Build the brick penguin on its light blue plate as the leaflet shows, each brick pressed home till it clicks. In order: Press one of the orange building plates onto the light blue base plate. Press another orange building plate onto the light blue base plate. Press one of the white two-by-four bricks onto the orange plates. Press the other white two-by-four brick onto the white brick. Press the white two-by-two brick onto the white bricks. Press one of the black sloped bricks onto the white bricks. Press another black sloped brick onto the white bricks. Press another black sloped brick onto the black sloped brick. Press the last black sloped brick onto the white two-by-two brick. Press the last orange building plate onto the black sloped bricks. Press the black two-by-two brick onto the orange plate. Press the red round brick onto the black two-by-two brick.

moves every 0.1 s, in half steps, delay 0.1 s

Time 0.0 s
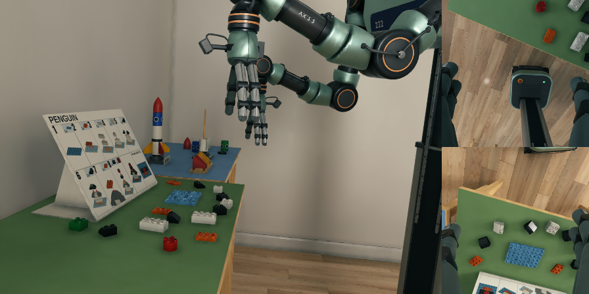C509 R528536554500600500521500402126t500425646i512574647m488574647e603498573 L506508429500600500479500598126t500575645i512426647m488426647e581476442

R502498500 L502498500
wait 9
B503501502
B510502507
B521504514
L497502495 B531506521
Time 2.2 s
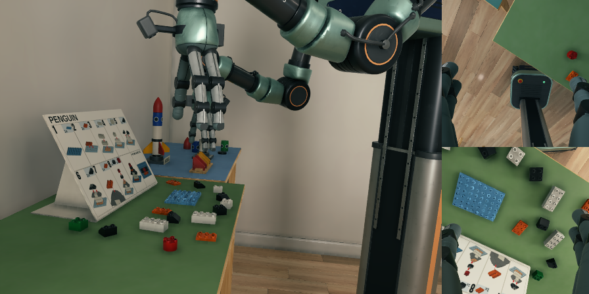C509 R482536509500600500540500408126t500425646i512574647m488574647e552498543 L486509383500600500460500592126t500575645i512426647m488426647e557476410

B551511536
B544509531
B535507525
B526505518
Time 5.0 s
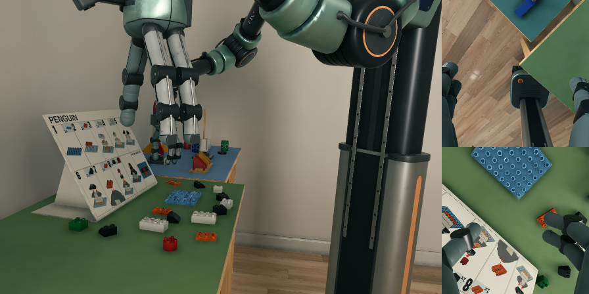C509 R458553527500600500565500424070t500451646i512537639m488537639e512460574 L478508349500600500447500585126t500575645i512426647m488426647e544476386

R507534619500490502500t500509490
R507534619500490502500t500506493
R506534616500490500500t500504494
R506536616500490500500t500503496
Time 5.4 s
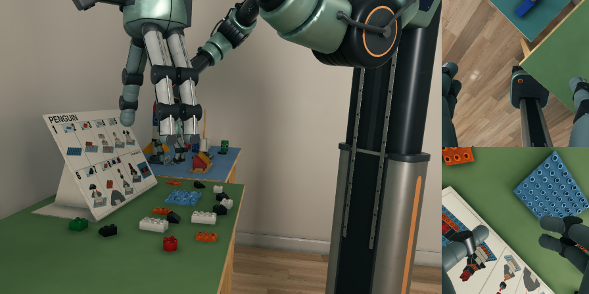C509 R459561552500600500570500429054t500462637i512533633m488533633e508446580 L478508349500600500447500585126t500575645i512426647m488426647e544476386

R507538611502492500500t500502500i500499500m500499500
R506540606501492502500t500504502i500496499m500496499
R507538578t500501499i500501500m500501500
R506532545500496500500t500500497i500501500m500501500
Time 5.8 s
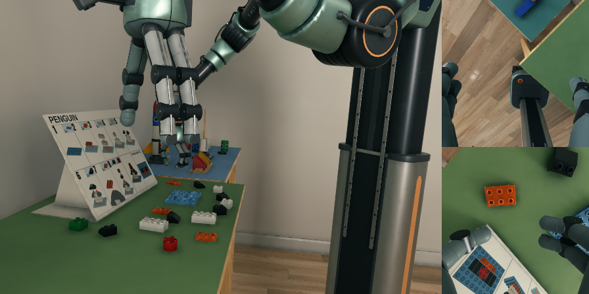C509 R459569576500600500574500433050t500465635i512532632m488532632e512451579 L478508349500600500447500585126t500575645i512426647m488426647e544476386

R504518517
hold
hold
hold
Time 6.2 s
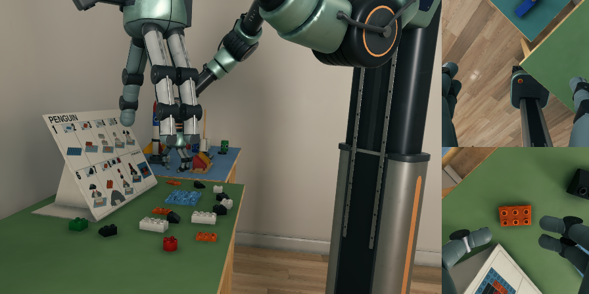C509 R460574582500600499576499434051t500465632i512533632m488533632e514457576 L478508349500600500447500585126t500575645i512426647m488426647e544476385

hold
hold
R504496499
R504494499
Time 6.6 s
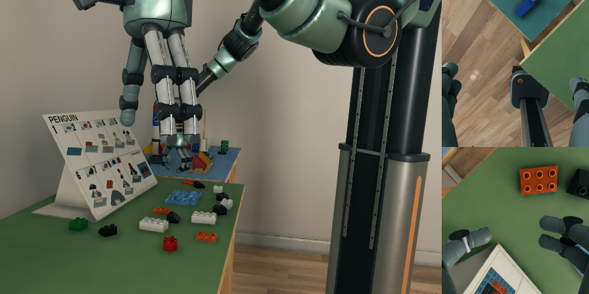C509 R460574582500600499576499435051t500465632i512533632m488533632e514457576 L478508349500600500447500585126t500575645i512426647m488426647e544476386

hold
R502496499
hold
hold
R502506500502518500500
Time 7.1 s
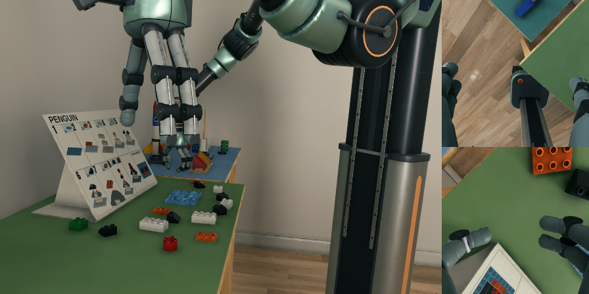C509 R460574582500600500576500435051t500465632i512533632m488533632e514457577 L478508349500600500447500585126t500575645i512426647m488426647e544476386

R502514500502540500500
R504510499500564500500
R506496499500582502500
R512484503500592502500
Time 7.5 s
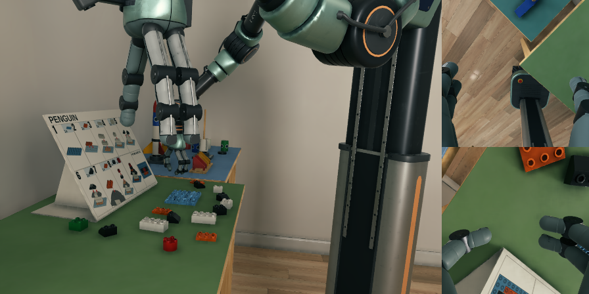C509 R460576582500600500556500417051t500465632i512533632m488533632e515460575 L478508349500600500447500585126t500575645i512426647m488426647e544476386

R518476504500594500500
R523476505500596500500
R526482504500596500500
R528488504498596500500
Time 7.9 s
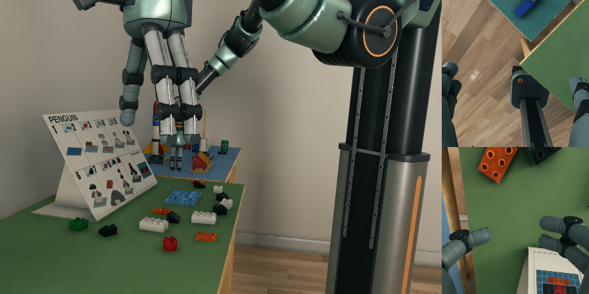C509 R463572583500600500491500400051t500465632i512533632m488533632e515453579 L478508349500600500447500585126t500575645i512426647m488426647e544476386

R530490505498598500500
R529492507500596500500
R529494507500598500500
R529494507500598500500
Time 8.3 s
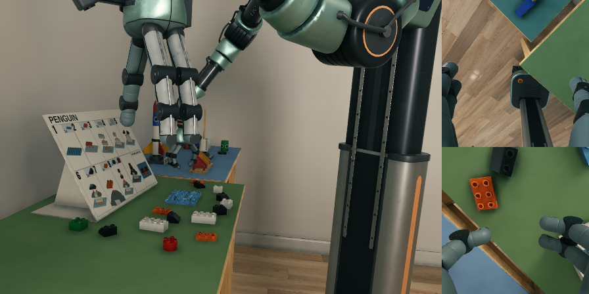C509 R469571584500600500429500430051t500465632i512533632m488533632e514447581 L478508349500600500447500585126t500575645i512426647m488426647e544476386

R531496507500598500500
R531498507500596500500
R532500505500594500500
R533502508500594500500
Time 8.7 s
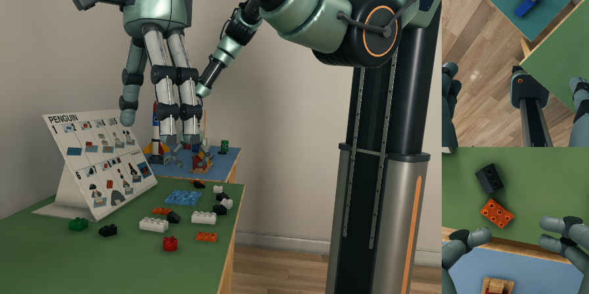C509 R475570585500600500400500493051t500465632i512533632m488533632e515443583 L478508349500600500447500585126t500575645i512426647m488426647e544476385

R535506508500588500500
R526512504500566500500
R516516502500542500500
R508510500500520500500
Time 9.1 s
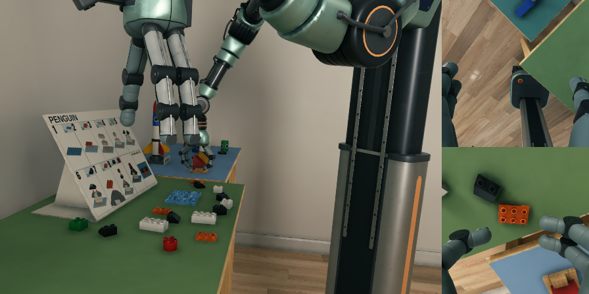C509 R481572587500600500414500552051t500465632i512533632m488533632e518443583 L478508349500600500447500585126t500575645i512426647m488426647e544476385

hold
hold
hold
R500524500500500502500
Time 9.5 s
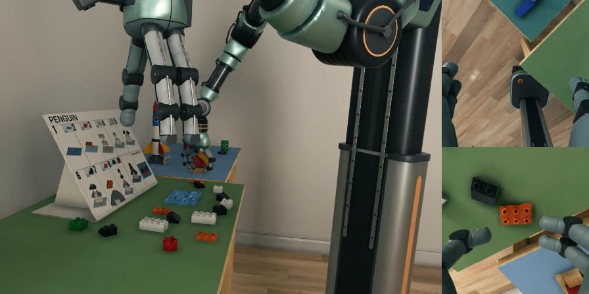C509 R481574587500600500419500559051t500465632i512533632m488533632e520446583 L478508349500600500447500585126t500575645i512426647m488426647e544476385

R502550500
R504558499
R502546499502500500500
R502526499
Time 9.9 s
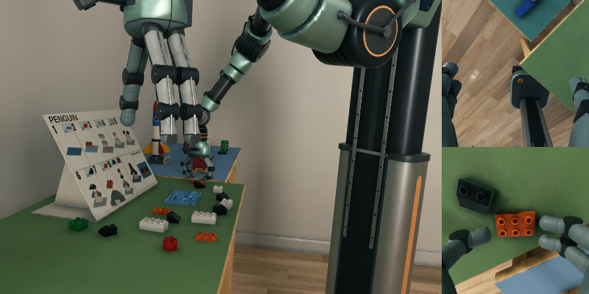C509 R481583587500600499419500559051t500465632i512533632m488533632e525457578 L479508349500600500447500585126t500575645i512426647m488426647e544476385

hold
hold
hold
Rt500504498i500496498m500496498
Rt500505498i500495498m500495498
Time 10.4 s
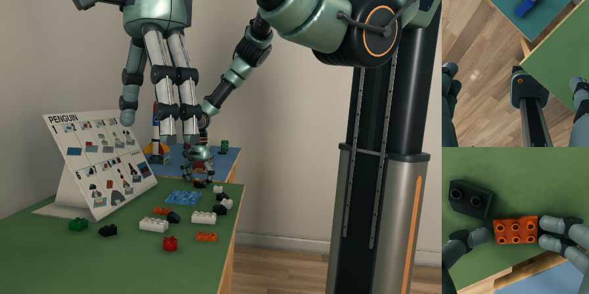C509 R481586587500600500419500559051t500465632i512533632m488533632e526462576 L478508349500600500447500585126t500575645i512426647m488426647e544476385

hold
Ri500495499m500495499
Ri500495500m500495500
Rt500508500i500495500m500495500
Rt500503499i500500499m500500499
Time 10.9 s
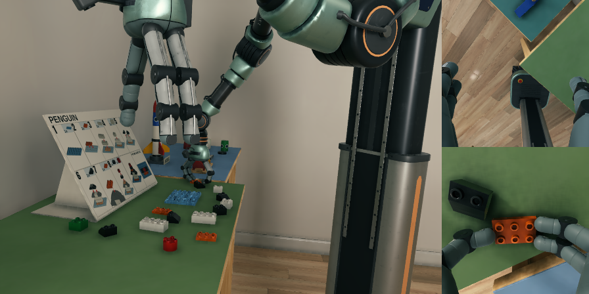C509 R481586587500600500419499559041t500469630i512527630m488527630e526462576 L478508349500600500447500585126t500575645i512426647m488426647e544476385

Rt500506498i500499499m500499499
R502496500t500506497i500496498m500496498
R500472500
R499448494500496500500
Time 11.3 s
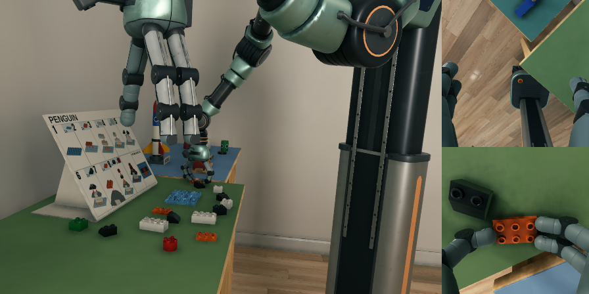C509 R481586587500600500419500559041t500471630i512528631m488528631e526461576 L478508349500600500447500585126t500575645i512426647m488426647e544476385

R496434464500486500500
R493434426500476500500
R491454397498468500500
R490476385498464500500
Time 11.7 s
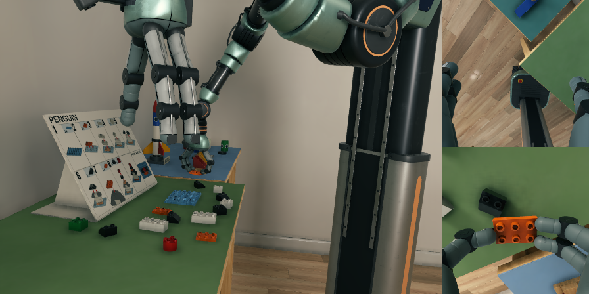C509 R480574580499600501414499551041t500471630i512528631m488528631e519446583 L479508349500600500447500585126t500575645i512426647m488426647e544476385

R487492380500462500500
R488502386500464500500
R489514391500466500500
R489528397500470500500
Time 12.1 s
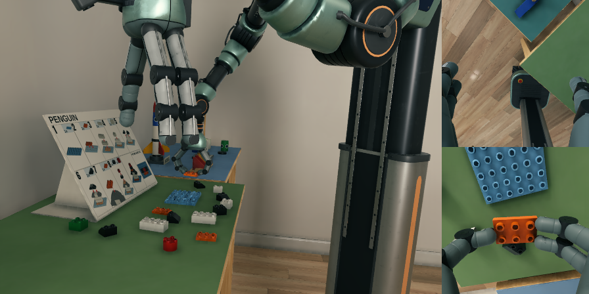C509 R477571555500600500404500527041t500471630i512528631m488528631e521451581 L478508349500600500447500585126t500575645i512426647m488426647e544476386

R492538428498480500500
R498542465500490500500
R502528492500496500500
hold
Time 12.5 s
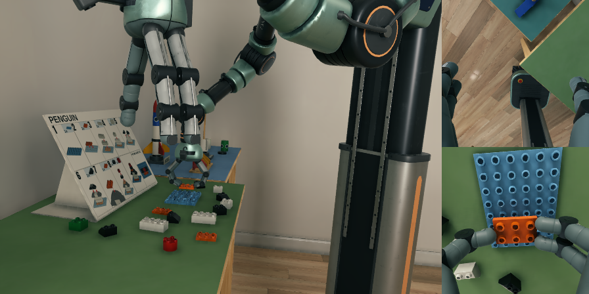C509 R475579540500600500401500511041t500471630i512528631m488528631e530470570 L478508349500600500447500585126t500575645i512426647m488426647e544476386

hold
hold
R504504501
R504512501500500502500
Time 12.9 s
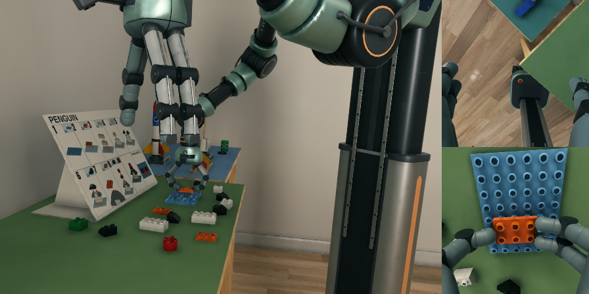C509 R475580540500600500401500511041t500471630i512528631m488528631e530471569 L478508349500600500447500585126t500575645i512426647m488426647e544476386

R504512501
R502508500
hold
R500500500
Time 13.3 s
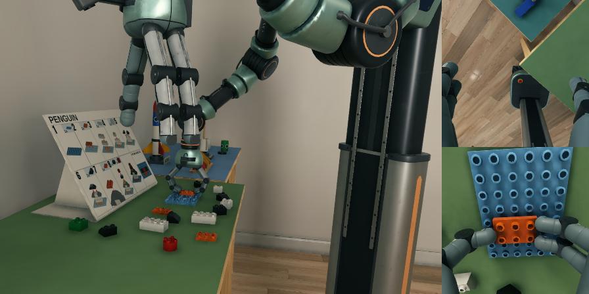C509 R476583540499600499401499511041t500471630i512528631m488528631e531473568 L478508349500600500447500585126t500575645i512426647m488426647e544476386

R500498498
R505498497
hold
R505500503
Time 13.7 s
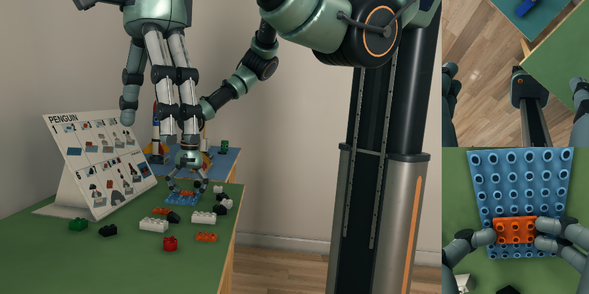C509 R476583540499600499401499511041t500471630i512528631m488528631e531473567 L478508349500600500447500585126t500575645i512426647m488426647e544476386

R501506502
R502512500
R502516500
R502520500
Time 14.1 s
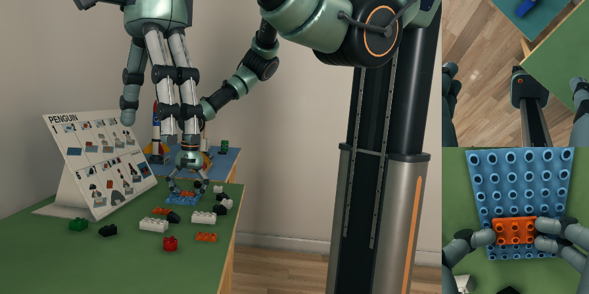C509 R476584540499600500401499511041t500470629i512528630m488528630e531474567 L479508349500600500447500585126t500575645i512426647m488426647e544476386

R502518500
Rt500505500i500497500m500497500
hold
hold
R502516500
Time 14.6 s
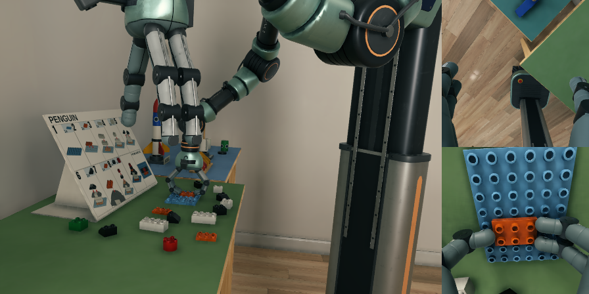C509 R476585540499600500401499511041t500470628i512528629m488528629e531475566 L479508349500600500447500585126t500575645i512426647m488426647e544476386

R502518500
R502520500
R502522500
hold
hold
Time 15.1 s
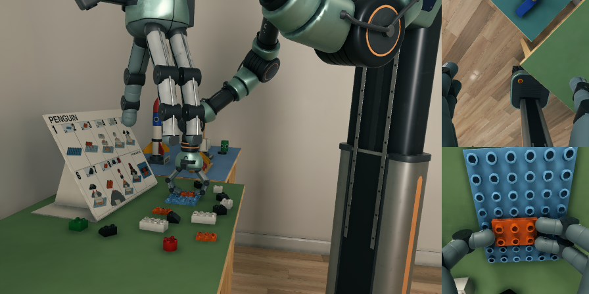C509 R476585540499600500401499510042t500470628i512528629m488528629e531475565 L479508348500600500447500585126t500575645i512426647m488426647e544476386

R502524500
R502526500
R502528500
hold
R502528500
hold
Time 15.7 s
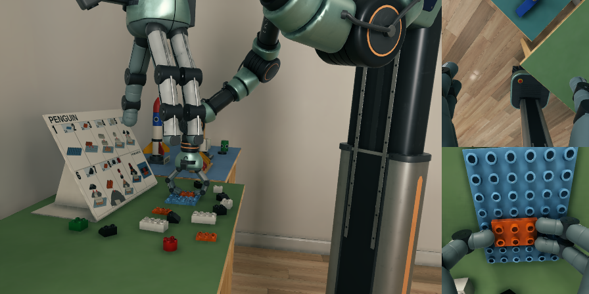C509 R476585540499600500401499510042t500469627i512528628m488528628e531476565 L479508348500600500447500585126t500575645i512426647m488426647e544476386

R502530500
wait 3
R502518500t500507501i500496501m500496501
R502506500
R502500500
R502494500
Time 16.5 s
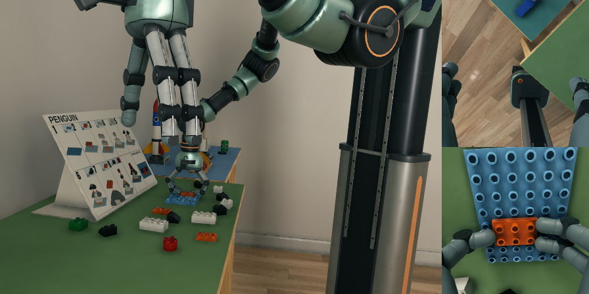C509 R476585540500600499401500511041t500470628i512528629m488528629e531475566 L479508349500600500447500585126t500575645i512426647m488426647e544476385

R502490500
R502490500
hold
R502496499
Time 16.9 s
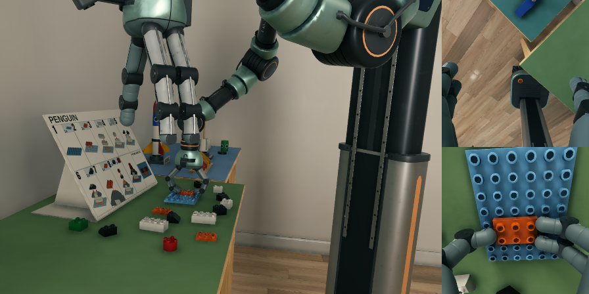C509 R476583540499600499401499511041t500471630i512529630m488529630e531474567 L478508349500600500447500585126t500575645i512426647m488426647e544476385

hold
hold
R502502499
R502506499500500498500
R502506499
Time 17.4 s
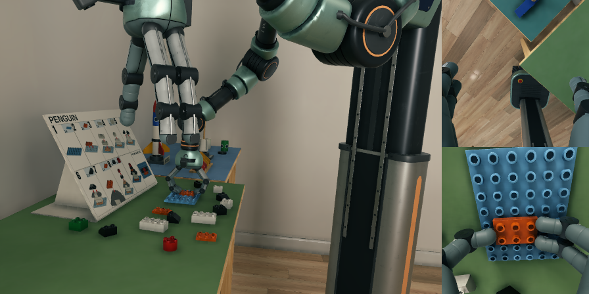C509 R476584540500600500401500511041t500471630i512529630m488529630e531474567 L478508349500600500447500585126t500575645i512426647m488426647e544476386

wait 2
R502498500t500503499i500497500m500497500
Rt500499500i500499500m500499500
Rt500498500i500502500m500502500
R502492500t500497500i500503500m500503500
R502470499t500496501i500505503m500505503
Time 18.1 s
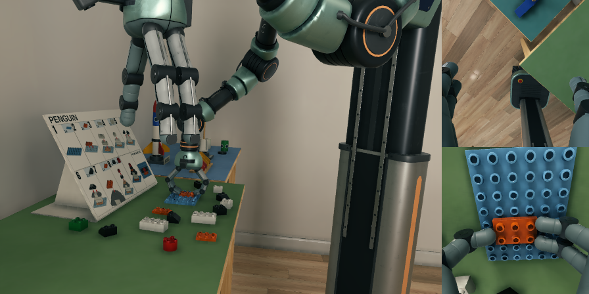C509 R476584540500600500401500511041t500470630i512528630m488528630e531475566 L478508349500600500447500585126t500575645i512426647m488426647e544476386

R500448492t500496502
R487440458500506500500
R472442419500512500500
R461460392500514500500t500499501
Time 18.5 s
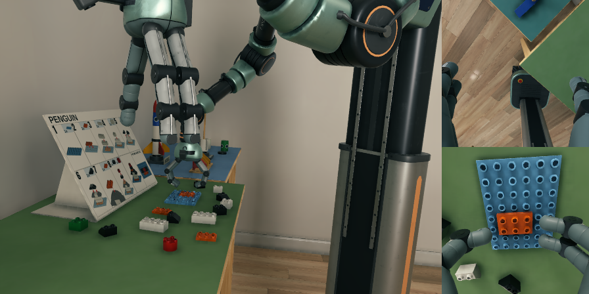C509 R475576537500600500401500512050t500466631i512533633m488533633e529469571 L479508349500600500447500585126t500575645i512426647m488426647e544476386

R458480379500516500500
R459494377500516500500
R460502388502514500500
R471512413500510500500
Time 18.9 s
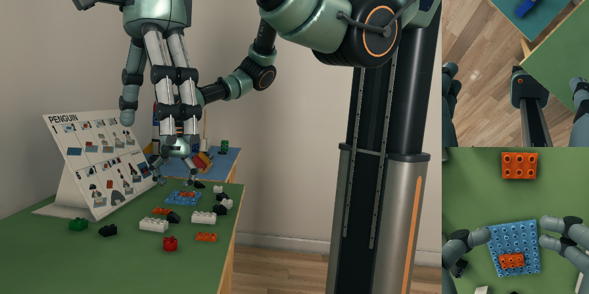C509 R466571513500600500403500523052t500465632i512534633m488534633e528484555 L478508349500600500447500585126t500575645i512426647m488426647e544476386

R483520449500506500500
R493516478
R499504494
hold
